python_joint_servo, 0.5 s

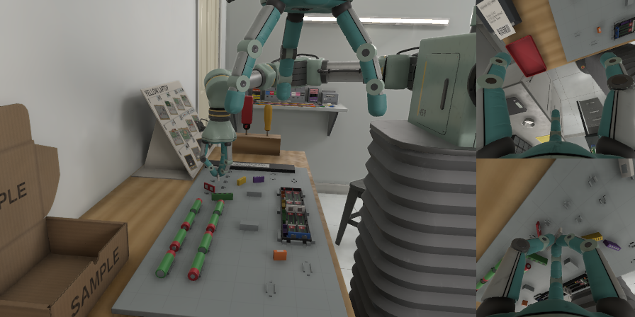R joints 88 23 -97 73 -120 98 4, 593 -137 59, 0 0 -100, -96 -29 0, 1, tips 0 -10 146, 6 5 144, -6 5 144. L joints 136 63 -112 95 -121 138 -102, 424 424 334, 0 0 -100, 17 -99 0, 142, tips 0 82 147, 71 -41 147, -71 -41 147. Torso joints 385. Base. Camera 450 828 376, 9 -96 -27, -99 -10 3
right.servo_j([1.540, 0.397, -1.693, 1.272, -2.088, 1.717, 0.061])
right.gripper.move(0.001)
right.move_thumb(0.000, -0.010, 0.146)
right.move_index(0.006, 0.005, 0.144)
right.move_middle(-0.006, 0.005, 0.144)
left.servo_j([2.375, 1.106, -1.957, 1.650, -2.119, 2.410, -1.788])
left.gripper.move(0.142)
left.move_thumb(0.000, 0.082, 0.147)
left.move_index(0.071, -0.041, 0.147)
left.move_middle(-0.071, -0.041, 0.147)
torso.move(0.385)
base.move(0.000, 0.000, 0.000)

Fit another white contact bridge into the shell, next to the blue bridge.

right.servo_j([1.616, 0.303, -1.767, 1.530, -2.122, 1.770, 0.007])
right.gripper.move(0.000)
right.move_thumb(0.000, 0.001, 0.140)
right.move_index(-0.001, -0.003, 0.139)
right.move_middle(0.002, -0.003, 0.138)
left.servo_j([2.375, 1.107, -1.958, 1.650, -2.119, 2.410, -1.789])
